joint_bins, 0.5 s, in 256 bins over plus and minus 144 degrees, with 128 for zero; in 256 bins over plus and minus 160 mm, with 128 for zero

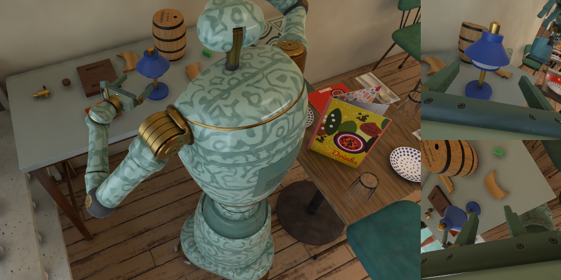R joints 90 56 -41 134 -139 140 59, 407 -228 1112, 37 15 -92, -57 -74 -35, 48. L joints 19 43 -19 119 -85 46 -68, 468 112 973, 37 -93 -7, -93 -37 2, 110. Torso joints 275. Base. Camera -393 487 1850, 45 -39 -81, -64 -77 2

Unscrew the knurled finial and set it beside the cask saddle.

142 109 109 107 131 125 160 110 126 126 128 126 129 127 123 255 128 128 128 128
